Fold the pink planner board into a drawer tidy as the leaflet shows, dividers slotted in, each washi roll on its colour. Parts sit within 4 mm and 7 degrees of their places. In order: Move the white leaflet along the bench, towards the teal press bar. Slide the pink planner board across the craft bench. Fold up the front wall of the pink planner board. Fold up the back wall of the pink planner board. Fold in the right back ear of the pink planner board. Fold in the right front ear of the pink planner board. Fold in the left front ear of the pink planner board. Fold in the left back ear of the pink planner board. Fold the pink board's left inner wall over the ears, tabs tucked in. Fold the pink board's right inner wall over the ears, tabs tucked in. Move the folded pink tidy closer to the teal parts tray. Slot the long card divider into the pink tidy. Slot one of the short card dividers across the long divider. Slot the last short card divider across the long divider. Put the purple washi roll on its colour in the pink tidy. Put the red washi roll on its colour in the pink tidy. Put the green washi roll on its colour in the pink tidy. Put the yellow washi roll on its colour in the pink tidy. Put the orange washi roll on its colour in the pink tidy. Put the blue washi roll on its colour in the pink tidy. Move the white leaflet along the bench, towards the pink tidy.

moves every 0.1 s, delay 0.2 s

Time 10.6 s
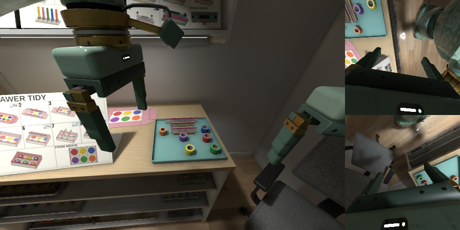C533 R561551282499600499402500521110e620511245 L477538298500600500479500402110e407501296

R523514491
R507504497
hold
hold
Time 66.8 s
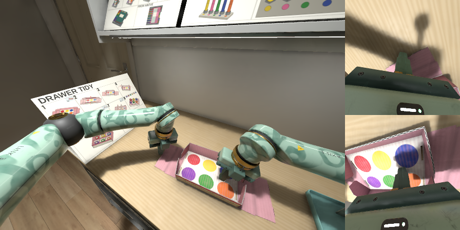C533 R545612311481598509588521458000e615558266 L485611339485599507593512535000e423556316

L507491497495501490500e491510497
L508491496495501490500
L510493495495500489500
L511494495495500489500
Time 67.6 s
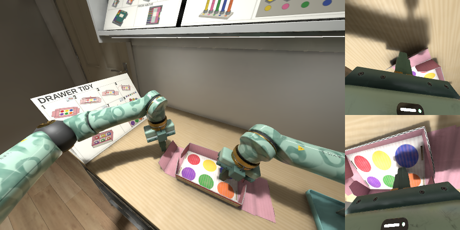C533 R545612311481598509588521458000e615558266 L489603337511599495593491534000e417561314

L507502497500516492500
L506504497501517492500
L505506498501516491500
L503508499502516491500
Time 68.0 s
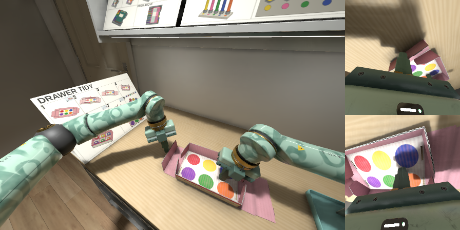C533 R545612311481598509588521458000e615558266 L493603335521597490596481519000e416563313

L502508500502516492500
L502508499503517492500
L502509500504516493500
L501509500504516493500
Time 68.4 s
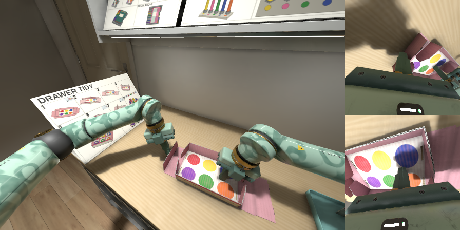C533 R545612311481598509588521458000e615558266 L494606335531594485595468495000e413567311

L501508500504516494500
L501506500505515494500
L502504499503509496500
L502501499
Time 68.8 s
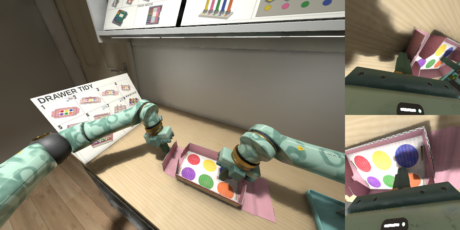C533 R545612311481598509588521458000e615558266 L494609335536592483588460473000e411569310

L502497499
L503493498
L505490497
L506488497
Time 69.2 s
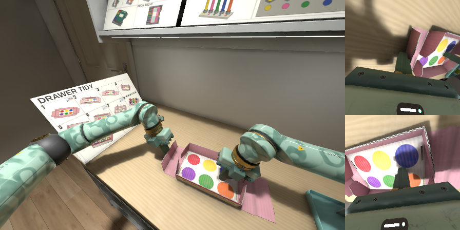C533 R545612311481598509588521458000e615558266 L495610334538591482582458462000e411569309

L507488497
L507488496500500500510
L507489496500500500508
L507491496499500500512
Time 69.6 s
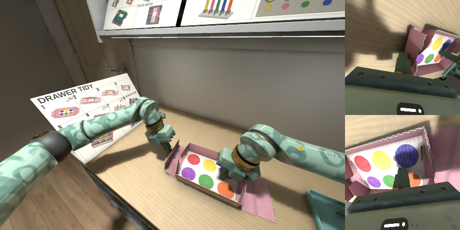C533 R545612311481598509588521458000e615558266 L497605334538591482582458462000e412567310

L507493497
L507495497500500500520
L507497497500500500500
L507498497500500500510
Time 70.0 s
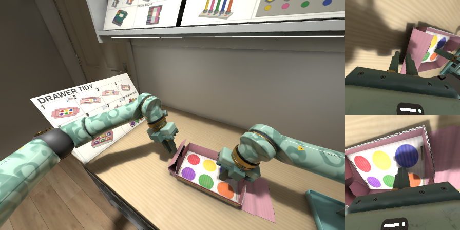C533 R545612311481598509588521458000e615558266 L499601332538591482582458462017e414565312

L507499497
L507499497500500500506
L506497497
L506494498
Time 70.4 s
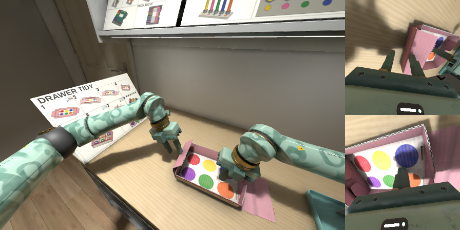C533 R545612311481598509588521458000e615558266 L502600331538591482582458461040e416565312

L506494498
L506496498
L507500497
L507503497499500500497
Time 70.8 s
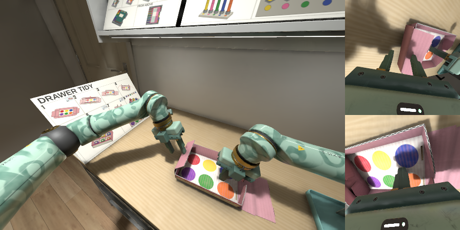C533 R545612311481598509588521458000e615558266 L504598330538591482582458461046e418564313

L508506497
L508507497500500500488
L508507497
L508505497
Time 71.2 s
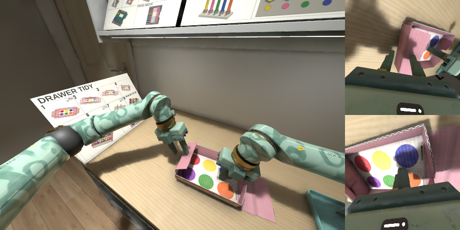C533 R545612311481598509588521458000e615558266 L508599328538591481582458462043e421565314

L505504498
hold
L501502500
hold
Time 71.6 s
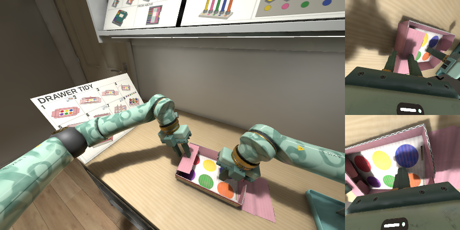C533 R545612311481598509588521458000e615558266 L511600327538591482582458462031e423566314

hold
L501502500500500501497
R500506499 L503504499503500507500
R500504499 L505506498506501514497
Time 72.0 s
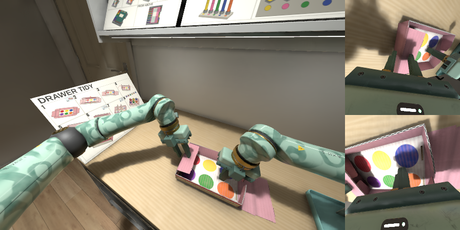C533 R545612311481598509588521458000e615558266 L511600327538591482582458462031e423566314

L504508498508501517500
L502513499508500517497
L501517499508500517500
L500521500507500516495
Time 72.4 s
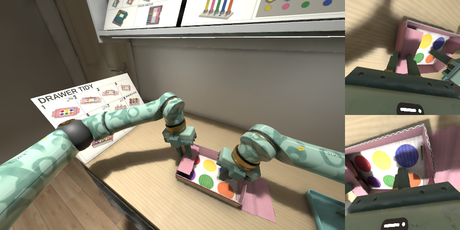C533 R545612311481598510588521458000e615558266 L512601327524597489587474458025e429560316

L499527501505500512500
R501501502500500500500 L501501502500500500500
L501501502498500498500
hold
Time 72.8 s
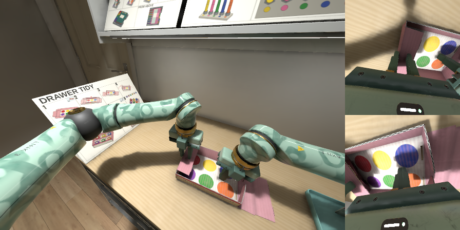C533 R545612312481598510588521458000e615559267 L512601327506600498590494457021e438552319

L501502499501500501503
hold
hold
hold
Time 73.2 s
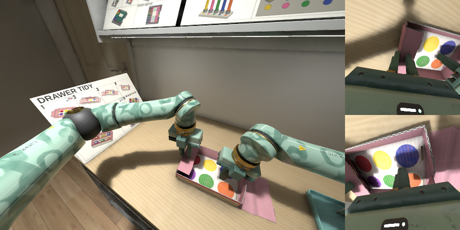C533 R545611311481598510588521458000e615558266 L512600327507600497590493457021e436552318

R500504499
R500506499
R500506499
R500506499499500500500 L500502500499500499500
L499503499497500493500
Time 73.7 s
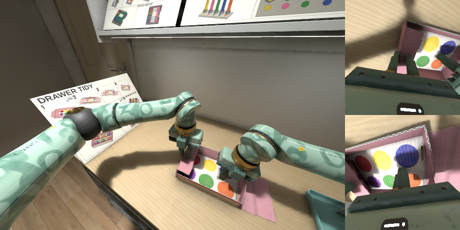C533 R545612311481598511588521458000e615558266 L512600327506600498590493457021e437552318

L499505499494500487500
L498506500492500485500
L498507500493500486500
L499506500496500491500
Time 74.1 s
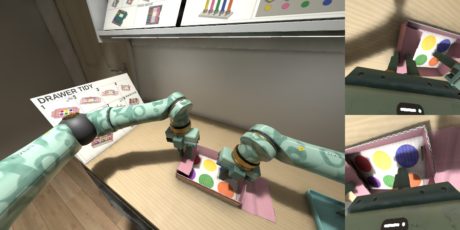C533 R545612311481598510588521458000e615558266 L512601327516598493589482458022e432556317

L499505500
L500504500
hold
hold
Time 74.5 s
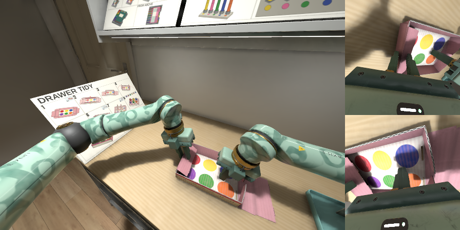C533 R545612311481598510588521458000e615558266 L511603327530595487585468459021e426563315

hold
hold
hold
hold
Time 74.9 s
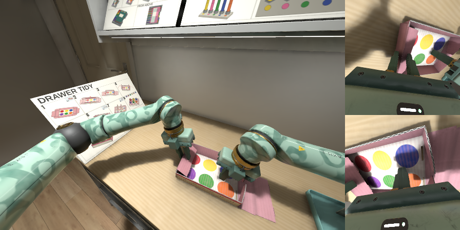C533 R545612312481598510588521458000e615558266 L511603327530595487585467459021e426563315

hold
hold
L500503500501500504500
L500504500503500508497
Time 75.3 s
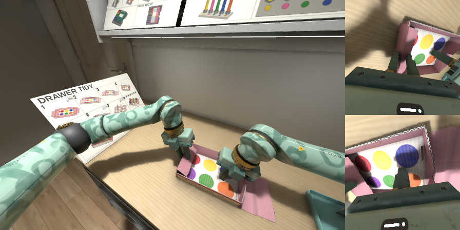C533 R545612311481598510588521458000e615558266 L511603327530595487585467459021e426563315

L499505501504500509500
L499506501504500509496
L499507501504500508500
L499508501503500507500
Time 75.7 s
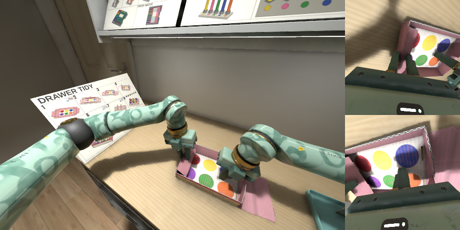C533 R545612312481598511588521458000e615558266 L511603327520597491588478458020e429560316

L499508501502500505500
hold
L499507501
hold
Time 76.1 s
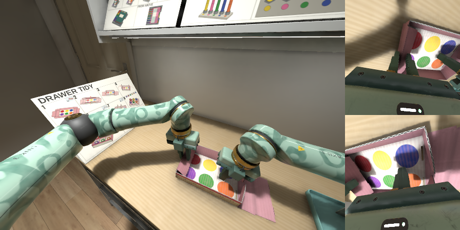C533 R545612312481598511588521458000e615558267 L511604327513599494589486457019e433557317

hold
hold
hold
hold
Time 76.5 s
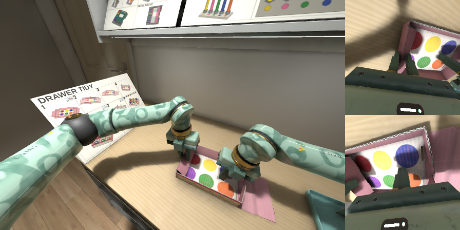C533 R545612312481598511588521458000e615558266 L511604327513599495589486457018e433557317

hold
hold
hold
hold
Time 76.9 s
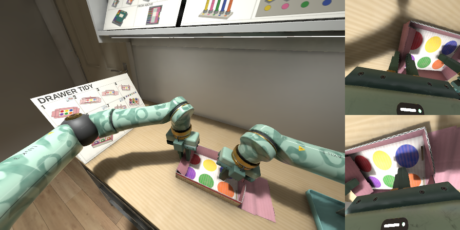C533 R545612312481598511588521458000e615558266 L511604327513599495589486457018e433557317

hold
hold
hold
L499504501501500503495
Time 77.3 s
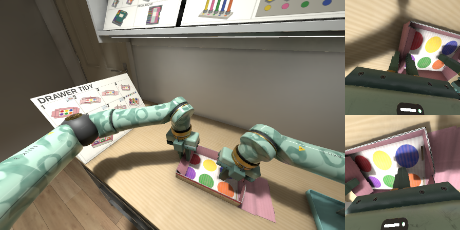C533 R545612312481598511588521458000e615558266 L511605327513599495589486457018e433557317

L498505501503500505491
L498505501503500506500
L499505501502500506500
L499505501501500504500
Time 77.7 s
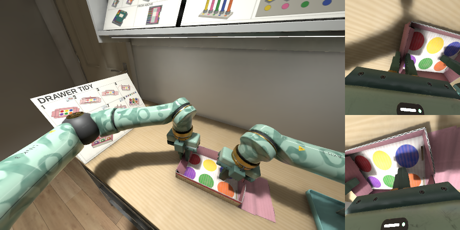C533 R545612312481598511588521458000e615558266 L511605327508600497590492457014e434556317

L499505501501500502500
L499505501500500501507
hold
hold
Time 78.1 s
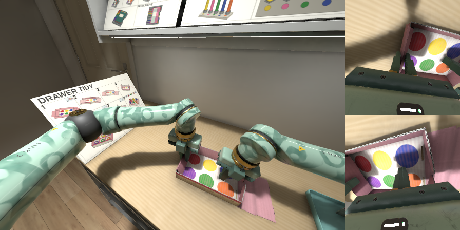C533 R545612312481598511588521458000e615558266 L510605328503600500590497457012e437554318

hold
hold
hold
hold
